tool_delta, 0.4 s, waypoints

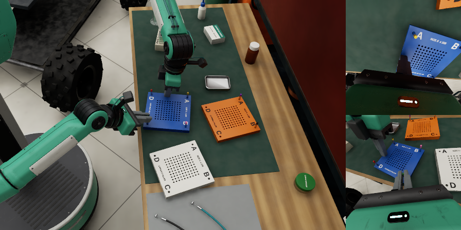R -48 842 626, 68 60 43, 53 2 -85, 5. L 18 866 752, -14 99 0, 2 0 -100, 0. Camera 1756, 3 80 60, 100 -4 0

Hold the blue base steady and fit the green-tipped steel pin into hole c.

R495501505499500500495 L501499507501499500500
